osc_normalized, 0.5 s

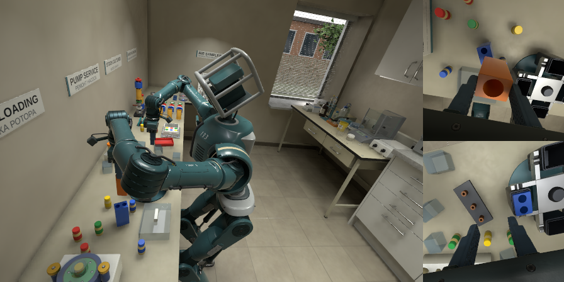R 355 -197 211, -1 0 -100, -2 100 1, 44. L 421 128 255, 0 0 -100, -3 -100 0, 48. Base. Camera 218 766 762, -16 -87 -48, -98 10 14

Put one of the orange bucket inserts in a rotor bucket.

[0.000, 0.000, 0.000, 0.000, 0.000, 0.000, 0.20, -0.409, -0.441, -0.020, 0.005, -0.003, -0.347, 0.21, 0.000, 0.000, 0.000]
